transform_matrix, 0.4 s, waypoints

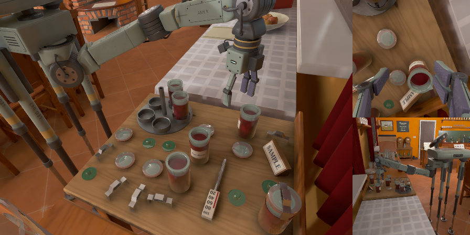R 836 59 148, -1 -1 -100, 49 87 -1, 78. Base. Camera 888 -457 504, -34 67 -66, 91 40 -7
matrix: -0.873 0.487 -0.010 0.836 0.487 0.873 -0.006 0.059 0.006 -0.010 -1.000 0.148; gripper: 0.078
base: 0.000 0.000 0.000

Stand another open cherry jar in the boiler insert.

matrix: -0.874 0.487 0.002 0.880 0.487 0.874 0.001 0.059 -0.002 0.002 -1.000 0.132
